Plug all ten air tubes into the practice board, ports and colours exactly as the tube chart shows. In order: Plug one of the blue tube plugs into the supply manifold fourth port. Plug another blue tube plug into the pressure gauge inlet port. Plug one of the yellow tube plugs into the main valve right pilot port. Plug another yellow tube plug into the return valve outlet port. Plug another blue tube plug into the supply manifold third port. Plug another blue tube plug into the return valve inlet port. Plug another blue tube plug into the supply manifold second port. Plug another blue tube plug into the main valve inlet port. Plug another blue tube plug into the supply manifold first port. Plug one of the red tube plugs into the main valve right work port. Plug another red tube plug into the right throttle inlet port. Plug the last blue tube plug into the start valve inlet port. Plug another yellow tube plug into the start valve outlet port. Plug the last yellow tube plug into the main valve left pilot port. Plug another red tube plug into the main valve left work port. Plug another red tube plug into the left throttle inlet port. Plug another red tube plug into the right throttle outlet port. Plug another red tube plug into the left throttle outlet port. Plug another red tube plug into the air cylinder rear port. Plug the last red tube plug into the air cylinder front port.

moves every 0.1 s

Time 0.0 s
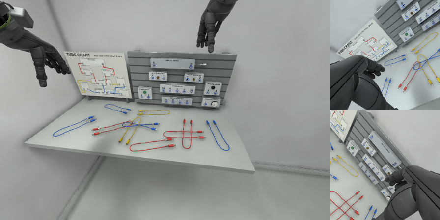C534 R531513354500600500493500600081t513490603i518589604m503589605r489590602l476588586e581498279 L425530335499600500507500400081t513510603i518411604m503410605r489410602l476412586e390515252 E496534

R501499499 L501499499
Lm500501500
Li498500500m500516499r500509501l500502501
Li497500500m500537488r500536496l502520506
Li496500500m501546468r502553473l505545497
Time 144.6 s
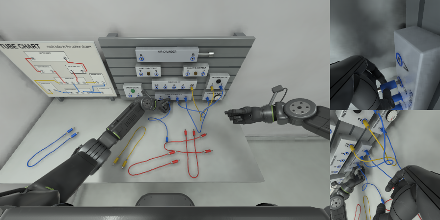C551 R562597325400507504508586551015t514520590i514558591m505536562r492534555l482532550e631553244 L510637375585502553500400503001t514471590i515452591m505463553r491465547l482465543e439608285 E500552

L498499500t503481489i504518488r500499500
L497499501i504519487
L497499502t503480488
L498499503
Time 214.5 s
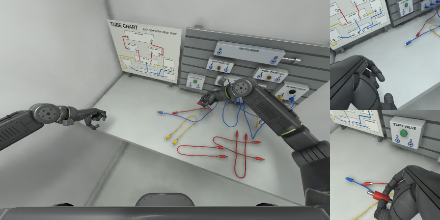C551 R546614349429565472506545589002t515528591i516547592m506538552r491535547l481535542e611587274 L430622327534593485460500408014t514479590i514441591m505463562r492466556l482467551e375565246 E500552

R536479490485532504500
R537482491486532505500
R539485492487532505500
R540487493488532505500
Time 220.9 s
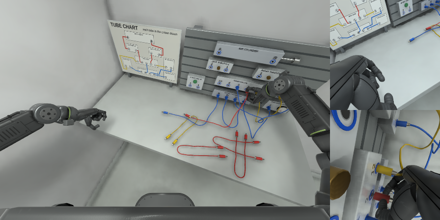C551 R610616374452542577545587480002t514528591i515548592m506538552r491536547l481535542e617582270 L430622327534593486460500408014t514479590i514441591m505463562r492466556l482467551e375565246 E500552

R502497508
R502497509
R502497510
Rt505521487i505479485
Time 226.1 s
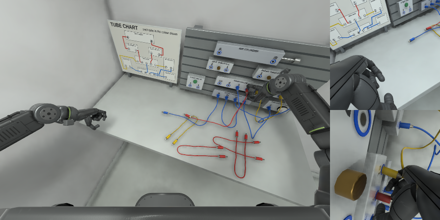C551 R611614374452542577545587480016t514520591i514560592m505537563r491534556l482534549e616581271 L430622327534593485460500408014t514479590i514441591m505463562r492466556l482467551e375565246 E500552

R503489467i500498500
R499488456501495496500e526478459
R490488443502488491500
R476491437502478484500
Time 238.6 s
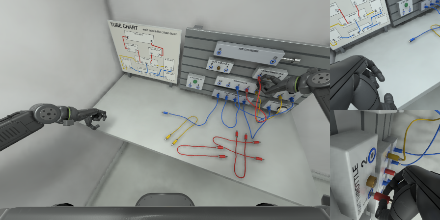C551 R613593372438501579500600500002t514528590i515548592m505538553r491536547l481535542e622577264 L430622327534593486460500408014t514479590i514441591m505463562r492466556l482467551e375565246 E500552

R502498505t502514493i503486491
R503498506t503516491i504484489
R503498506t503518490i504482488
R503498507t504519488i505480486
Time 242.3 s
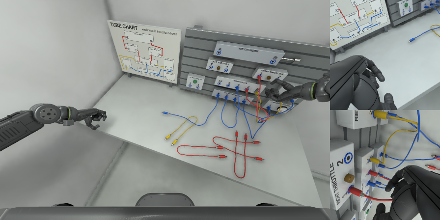C551 R614590355435508575510599499015t514521591i514559592m505537563r491534555l482533550e629568249 L430622327534593485460500408014t514479590i514441591m505463562r492466556l482467551e375565246 E500552

R443489454497475469500e511423478
R427500467499471467500e502482497
R422507478501470467500e495537513
R422512490505471469500
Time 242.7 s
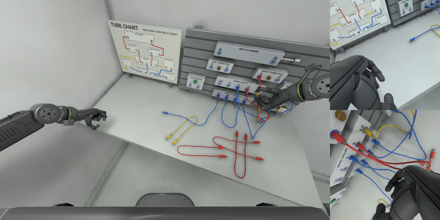C551 R592591344422535553544590506015t514521591i514559592m505537563r491534555l482533550e632555245 L430622327534593485460500408014t514479590i514441591m505463562r492466556l482467551e376566246 E500552

R422515500508472471500e483563540
R420517507510473473500e479546550
R418519511511473474500e477529555
R419523514512473475500e474517558
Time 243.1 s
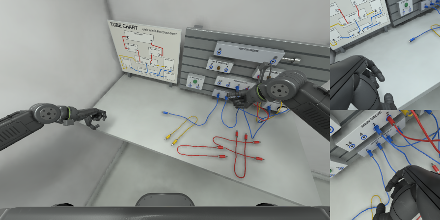C551 R566598345423554533563571531015t514521591i514559592m505537562r491534555l482533550e626572258 L430622327534593485460500408014t514479590i514441591m505463562r492466556l482467551e375565246 E500552

R421527516513473476500e471509559
R425531518513472476500e467505559
R427535520514471476500e461508557
R430539521514470476500
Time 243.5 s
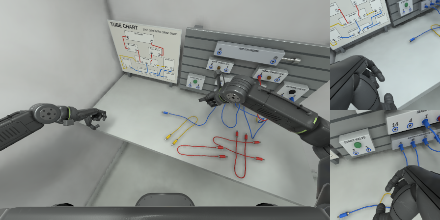C551 R542609351432570519565547560015t514521591i514559592m505537562r491534555l482533550e616575277 L430622327534593485460500408014t514479590i514441591m505463562r492466556l482467551e375565246 E500552

R433544521515469476500
R437549521516468476500
R441553521517466476500
R449560520516466477500
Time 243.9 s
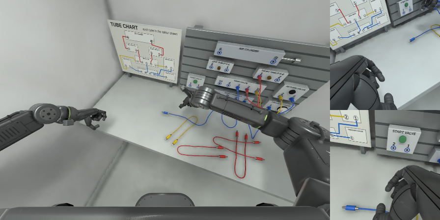C551 R522625358447584510546518587015t514521591i514559592m505537562r491534555l482533550e600582290 L430622327534593485460500408014t514479590i514441591m505463562r492466556l482467551e375565246 E500552

R457564518515468478500
R472552512511477484500
R486532506
hold
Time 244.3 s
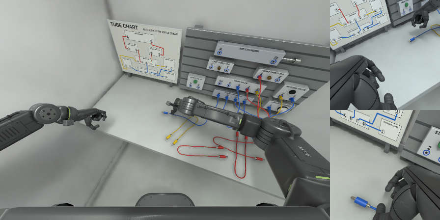C551 R513640362460591509525501597015t514521591i514559592m505537562r491534555l482533550e588588295 L430622327534593485460500408014t514479590i514441591m505463562r492466556l482467551e376565245 E500552

hold
R501503499500500500500
hold
R501501499
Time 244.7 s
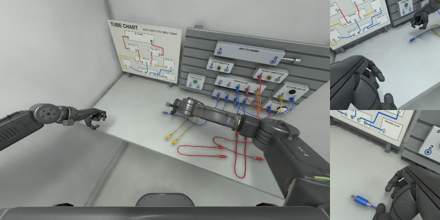C551 R512641362461591509524501597015t514521591i514559592m505537562r491534555l482533550e587589295 L430622327534593486460500408014t514479590i514441591m505463562r492466556l482467551e375565246 E500552

hold
hold
R503500499
hold
hold
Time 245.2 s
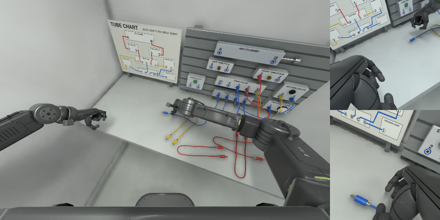C551 R513641362460591509524501597015t514521591i514559592m505537562r491534555l482533550e588589294 L430622327534593486460500408014t514479590i514441591m505463562r492466556l482467551e375565246 E500552

hold
R493503501t500502500i500498500
R485508504501499500500t500502499
R480514505t500504499i500497499m500500498r500500498l500500498
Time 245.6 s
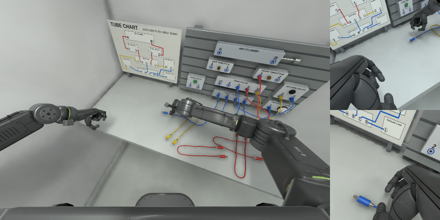C551 R510642363460591509524501597012t514522590i514557591m505537562r491534555l482533550e586589295 L430622327534593486460500408014t514479590i514441591m505463562r492466556l482467551e375565246 E500552

R480519505501499500500t500500499i500499500m500499500r501500500l501500500
R484522504t500502499i500497499m500500499r500500499l501500499
R489522502t500500501i500499501m500500501r500500501l500500501
R494520501t500500501i500499500
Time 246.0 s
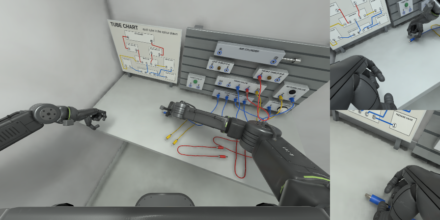C551 R505649365460591509523500597009t514524590i514555591m505537562r492534555l482533550e579593296 L430622327534593486460500408014t514479590i514441591m505463562r492466556l482467551e376565246 E500552

R497516500t500502500i500497499m500500498r500501498l500501499
Rt501500500i500501500m500500501r500500501l501500500
Ri500501500m500500501r500500501l500500501
R501501499
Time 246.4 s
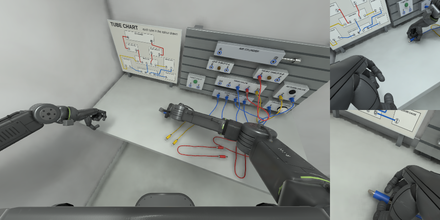C551 R504653365460591509523500597009t515524590i515555591m505536562r492534555l482533550e577595295 L430622327534593486460500408014t514479590i514441591m505463562r492466556l482467551e376565246 E500552

Rt500499500
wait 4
R500499499
hold
hold
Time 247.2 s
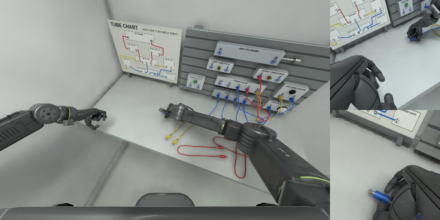C551 R504653365460591509523500597010t515523590i515555591m505537562r492534556l482533550e577595295 L430622327534593486460500408014t514479590i514441591m505463562r492466556l482467551e375565246 E500552

Rt500505500i501496500
hold
Ri500496500
Ri500496500
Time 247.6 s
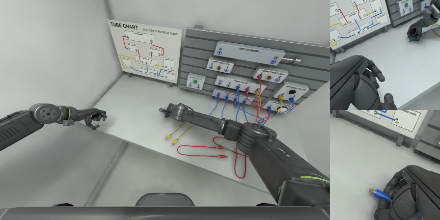C551 R504653365460591509523500597004t515528590i515551591m505537562r492534556l482533550e577595295 L430622327534593486460500408014t514479590i514441591m505463562r492466556l482467551e375565246 E500552

Rt500499500i500496500
Rt500502498i501496498m500500499r500500499l501500499
Rt501508495i502492495m500500497r500500497l501500498
Rt501514492i502489492
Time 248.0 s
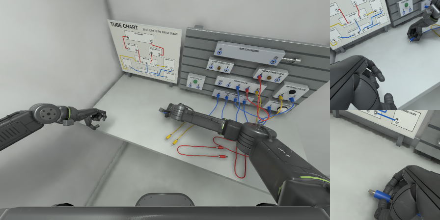C551 R504653365460591509523500597002t515528589i516549590m506537561r492534554l482533549e577595295 L430622327534593486460500408014t514479590i514441591m505463562r492466556l482467551e376565246 E500552

Ri502489494m500500497l501500498
Rt502514494i500488494m500500497r500500498l500500498
R501497500r500500498l500500498e500495503
R501492500i501488493m500500497r500500498l500500498
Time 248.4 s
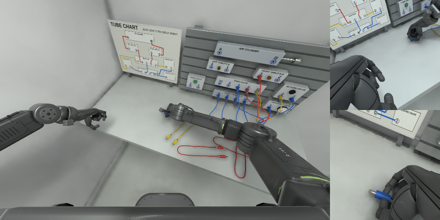C551 R504653365460591509523500597001t514529590i516548591m506537557r492534551l482533547e577595295 L430622327534593486460500408014t514479590i514441591m505463562r492466556l482467551e376565246 E500552

R501486499i502487493r500500498l500500498
R501481499
R501481499m500500498r500500498l500501498
hold
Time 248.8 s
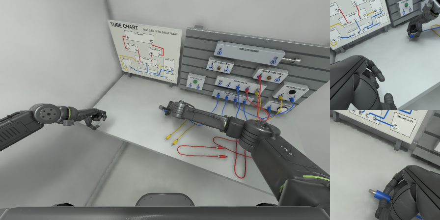C551 R504648365460591510523500597001t514529590i515548591m506537555r492534549l482534544e578593296 L430622327534593486460500408014t514479590i514441591m505463562r492466556l482467551e376565246 E500552

hold
Rt503514492m500501499r500501499l500501499
hold
hold
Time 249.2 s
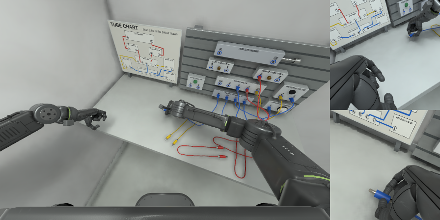C551 R504647365460591509523500597001t515529590i515548591m506538553r492534548l482535543e579592296 L430622327534593486460500408014t514479590i514441591m505463562r492466556l482467551e376565246 E500552

R503485500498507509500
R505471501496514518500m500500499r499501499
R508462501495519525500
R511460501494521527500e520501491
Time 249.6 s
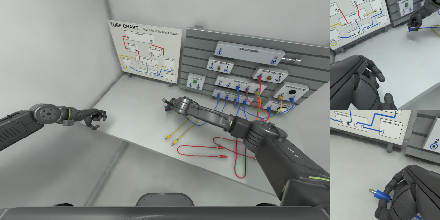C551 R505638365446583513536510593001t515529590i515548591m506538552r491535547l482535543e582592295 L430622327534593486460500408014t514479590i514441591m505463562r492466556l482467551e376565246 E500552

R514462502493522528500e519501490
R517465503493522528500e519501489
R520469505492522528500
R523473505492522528500
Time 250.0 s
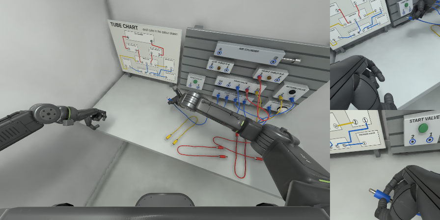C551 R510627367427565522552531580001t515529590i515548591m506538552r491535547l482535543e588593291 L430622327534593486460500408014t514479590i514441591m505463562r492466556l482467551e375565246 E500552

R526477506491522528500
R528480507491521528500
R528484508490521528500
R529488509490521528500e512505487
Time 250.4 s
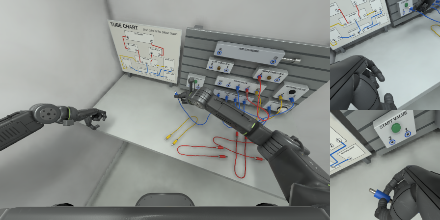C551 R518620370417543535555556562001t515529590i515548591m506538552r491535547l482535543e593595286 L430622327534593486460500408014t514479590i514441591m505463562r492466556l482467551e375565246 E500552

R530492510489521528500
R531494511488521528500
R531498512488521528500
R530500513488520528500
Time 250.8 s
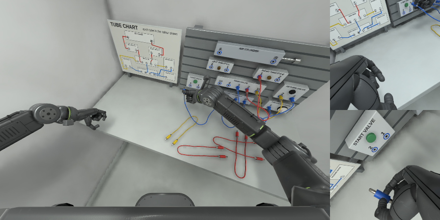C551 R527617374417522551546579540001t515529590i515548591m506538552r491535547l482535543e596596282 L430622327534593486460500408014t514479590i514441591m505463562r492466556l482467551e375565246 E500552

R530504515487520527500
R529507515487520527500
R528511516486520527500e497505497
R527514517486519527500
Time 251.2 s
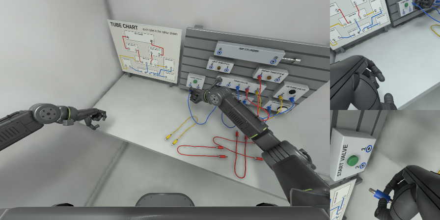C551 R537619380425507566526595519001t515529590i515548591m506538552r491535547l482535543e596599280 L430622327534593486460500408014t514479590i514441591m505463562r492466556l482467551e375565246 E500552

R525517519486518526500
R523521521487516524500
R520527523490512517500
R517529523493508511500
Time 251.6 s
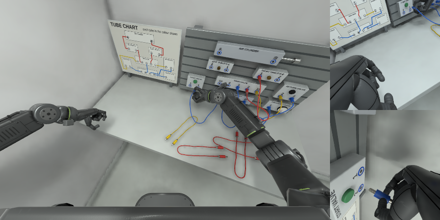C551 R544627388436500577503600503001t515529590i515548591m506538552r491535547l482535543e592601281 L430622327534593486460500408014t514479590i514441591m505463562r492466556l482467551e375565246 E500552

R512522517
hold
hold
Rt501513493i503487492r500501500
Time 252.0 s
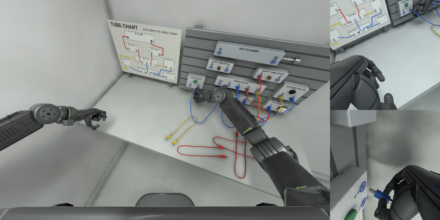C551 R546631391438500579500600500001t515529590i515548591m506538552r491535547l482535543e589601284 L430622327534593486460500408014t514479590i514441591m505463562r492466556l482467551e375565246 E500552

hold
hold
R502499501
R503498503
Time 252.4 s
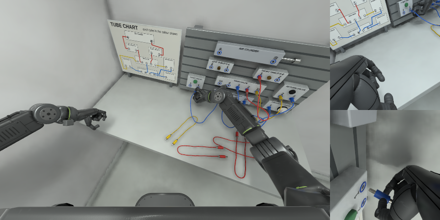C551 R546631392438500579500600500001t515529590i515548591m506538552r491536547l482535543e589601284 L430622327534593486460500408014t514479590i514441591m505463562r492466556l482467551e375565246 E500552

R503497504
R503497504
R502498503
hold
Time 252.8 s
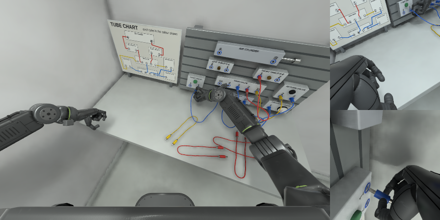C551 R547630393438500579500600500001t515529590i515548591m506538552r491536547l482535543e588600285 L430622327534593486460500408014t514479590i514441591m505463562r492466556l482467551e375565246 E500552

hold
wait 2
R502499500
R503500502
R503500503
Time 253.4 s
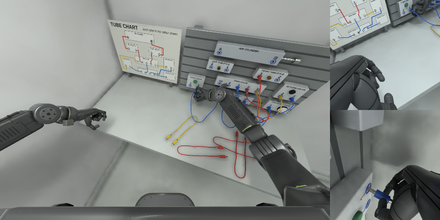C551 R548631394438500579500600500001t515529590i515548591m506538552r491536547l482535543e588600285 L430622327534593486460500408014t514479590i514441591m505463562r492466556l482467551e375565246 E500552

R503500502
R504499501
R504498499
R505498499
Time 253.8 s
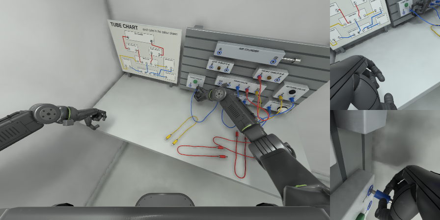C551 R548631395438500578501600500001t515529590i515548591m506538552r491536547l482535543e587599286 L430622327534593486460500408014t514479590i514441591m505463562r492466556l482467551e375565246 E500552

R505499498
R505499498
hold
hold
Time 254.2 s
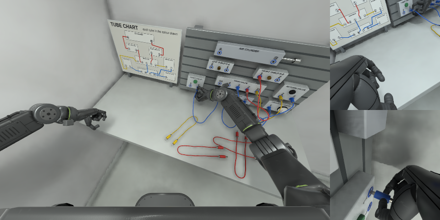C551 R549631394438500579500600500002t515529590i515548591m506538552r491536547l482535543e588599286 L430622327534593486460500408014t514479590i514441591m505463562r492466556l482467551e375565246 E500552

Rt502515492i503485491
hold
hold
Rt503519489i504481487
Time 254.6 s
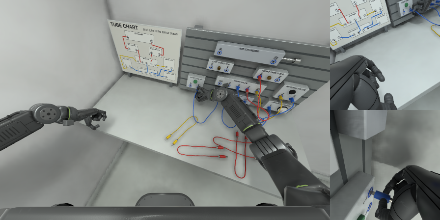C551 R550631394438500578500600500001t515529590i516549592m506538552r491536547l482535543e588599286 L430622327534593486460500408014t514479590i514441591m505463562r492466556l482467551e375565246 E500552

R502498500t503520488i504481486
R503498501i504480486
R503498503
R503498504
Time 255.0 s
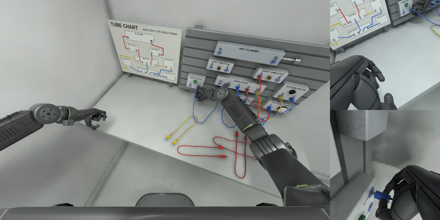C551 R550631395438500578500600500001t514530590i515549592m506538552r491536547l482535543e588599286 L430622327534593486460500408014t514479590i514441591m505463562r492466556l482467551e375565246 E500552

R504497505
R504497506
R505497507
R504497507
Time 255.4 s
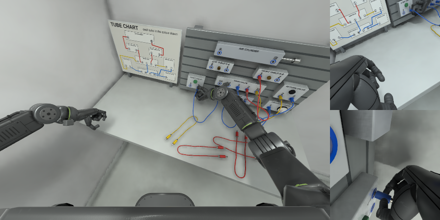C551 R550630396438500578500600500001t513530590i515549592m506538552r491536547l482535543e587599288 L430622327534593486460500408014t514479590i514441591m505463562r492466556l482467551e376565246 E500552

R505498507
R504498506
hold
hold
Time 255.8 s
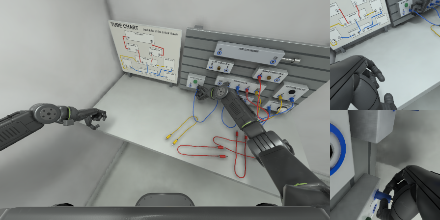C551 R551630397438500578500600500001t513530590i515549592m506538552r491536547l482535543e586598289 L430622327534593486460500408014t514479590i514441591m505463562r492466556l482467551e376565246 E500552

hold
R502497501t504518489i504481487r500500499
R500497499t503514493i503484491
R500498498t503511495i503487493
Rt503509496i502489494
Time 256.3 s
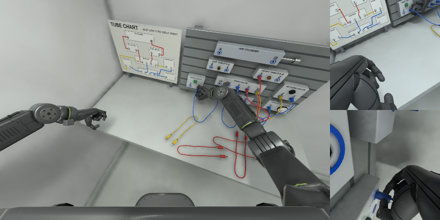C551 R551630397438500579500600500001t513530590i515549592m506538552r491536547l482535543e586598288 L430622327534593485460500408014t514479590i514441591m505463562r492466556l482467551e375565246 E500552

Rt502507496i502490495
Rt502507497i502491496
Rt501506497i501492496
Rt501505498i501493497
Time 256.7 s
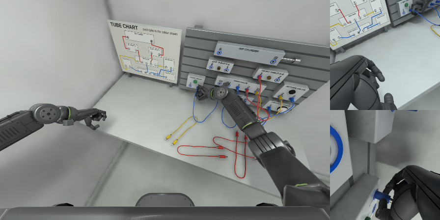C551 R551630396438500579500600500002t514529590i515549592m506538552r491536547l482535543e587598287 L430622327534593486460500408014t514479590i514441591m505463562r492466556l482467551e375565246 E500552

Rt501503499i501496499
Rt500501500i501500500
Rt500499500i500501500
R500498500t500498500i500501500
Rt500498499i500501499
Rt500497499i500502499
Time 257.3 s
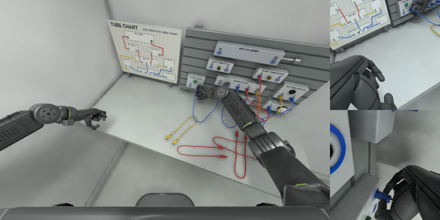C551 R551630396438500579500600500005t514527591i515552593m506538552r491536547l482535543e586598287 L430622327534593485460500408014t514479590i514441591m505463562r492466556l482467551e375565246 E500552

Rt500493500i499509499m500499504r500499503l500500501
Rm500499505l500498505
Ri499505499m500500505r500499506l500499503
Rt500499500i499500500m500500505r500500504
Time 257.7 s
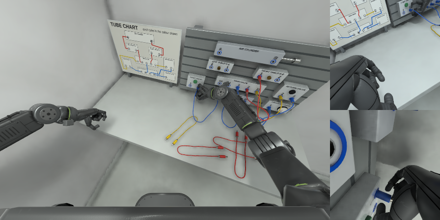C551 R550630397438500579500600500015t514521591i514560592m506537557r491535550l482533546e587598287 L430622327534593486460500408014t514479590i514441591m505463562r492466556l482467551e375565246 E500552

Ri500499500m500500505r500500502l501500501
Ri500499500r500500502
R503499493l500500501
R506499483l500500501
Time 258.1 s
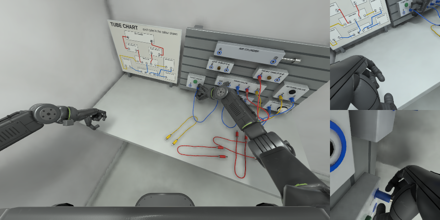C551 R551630396438500579500600500015t514521590i514559592m506537562r492535554l482533547e587598287 L430622327534593486460500408014t514479590i514441591m505463562r492466556l482467551e375565246 E500552

R509499471r500500501l500500501
R510498463501498499500l500500501
R509498458504491494500l500500501e533503468
R505498455510481486500r500499501l500500501e534497470
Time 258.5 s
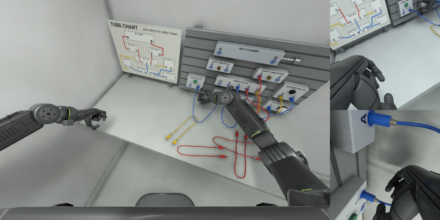C551 R553630386437500577502600501014t514521590i514559592m506537562r492535555l482533549e595601278 L430622327534593486460500408014t514479590i514441591m505463562r492466556l482467551e375565246 E500552

R500497455515471479500
R495495457518465476500
R489494460520462475500l501500501
R484493461521461475500
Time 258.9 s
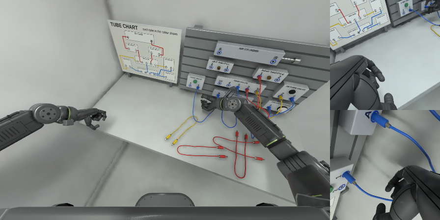C551 R552629372416507553522595523014t514521590i514559592m506537562r492534556l482533549e605598271 L430622327534593486460500408014t514479590i514441591m505463562r492466556l482467551e375565246 E500552

R479493463522460476500
R476493465523460477500
R474494466523459478500
R471494468524459479500
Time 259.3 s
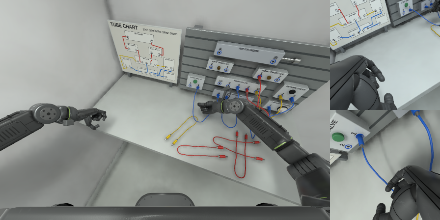C551 R544627359404523516528578556014t514521590i514559592m506537562r492534556l482533550e608596269 L430622327534593486460500408014t514479590i514441591m505463562r492466556l482467551e375565246 E500552

R469495469524459481500
R467496470525459482500
R467498472525459483500
R466500473526459484500
